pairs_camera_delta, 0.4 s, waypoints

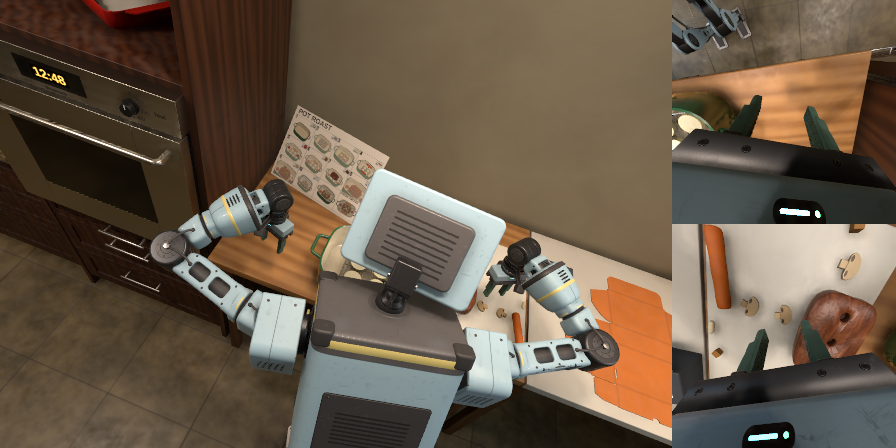R 527 226 1353, -15 70 70, -98 2 -22, 47. L -200 59 1275, -19 66 73, -75 -58 32, 60. Base. Camera 2081, 15 -62 -77

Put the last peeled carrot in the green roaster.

R: position x=+93 y=+89 z=-16 rotation rx=-6.3 ry=+11.4 rz=+12.3 | L: position x=+0 y=+0 z=+0 rotation rx=+0.0 ry=+0.0 rz=+0.0 | base forward=+0 left=+0 turn_left=+0.0
